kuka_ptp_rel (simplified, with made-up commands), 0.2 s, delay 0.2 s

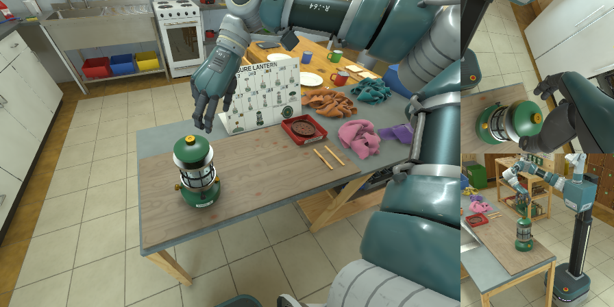R joints 124 47 -112 92 -31 84 88, 472 -120 358, 13 10 -99, -63 78 -1, 71, tips 15 4 124, 24 89 126, 6 89 125, -10 41 66, -21 39 59. Torso joints 701. Base. Head -20 48. Camera 128 -31 621, 63 -23 -74, -34 -94 0

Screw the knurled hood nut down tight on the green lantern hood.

END
